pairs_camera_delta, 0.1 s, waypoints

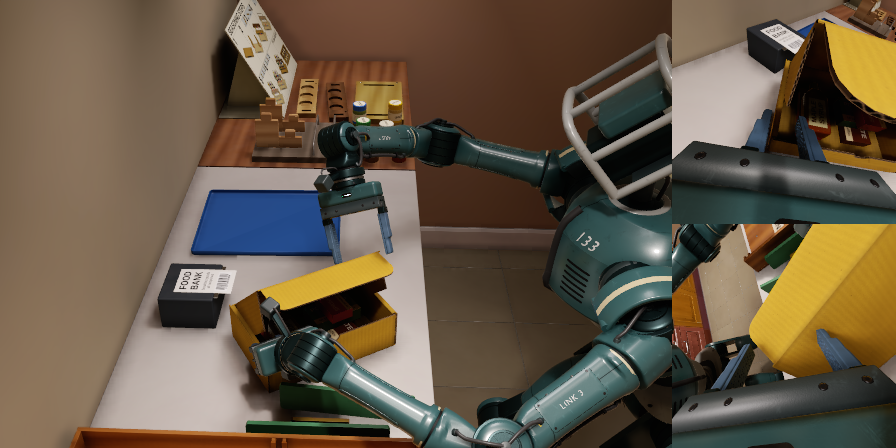R 48 52 1374, 21 98 -2, -93 20 30, 87. L -118 213 1328, -40 6 92, 88 -27 40, 34. Base. Camera 1005, -1 -84 -55

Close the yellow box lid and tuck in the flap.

R: position x=+1 y=+0 z=+0 rotation rx=-0.1 ry=+0.0 rz=-0.4 | L: position x=-10 y=+6 z=+10 rotation rx=-0.9 ry=+0.3 rz=-0.8 | base forward=+0 left=+0 turn_left=+0.0
